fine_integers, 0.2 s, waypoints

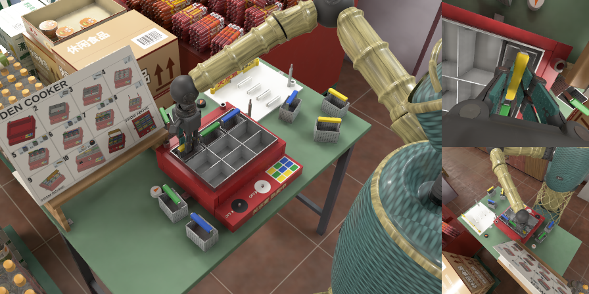R 772 -49 138, 0 1 -100, 99 -14 0, 16. Base. Camera 79 664 1233, 41 -52 -75, -79 -61 0
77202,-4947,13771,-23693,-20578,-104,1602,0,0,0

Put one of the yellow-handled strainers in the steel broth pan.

77144,-5009,13341,-23697,-20581,-112,0,-6,0,-5
